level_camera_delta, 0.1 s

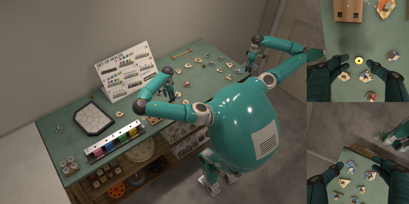R 596 1245 1337, 1 100 0, -46 0 -89, 67, tips 0 -43 145, 12 42 147, -12 42 147. L 8 1268 1099, 0 100 -1, -56 0 83, 39, tips 0 29 145, 12 -28 147, -12 -28 146. Base. Camera 1354, -6 76 64, 100 7 0

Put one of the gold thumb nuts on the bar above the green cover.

R500500500500500500501t500500500i500500500m500500500 L520518516501500499499t500500500i500501499m500500500 B500500500
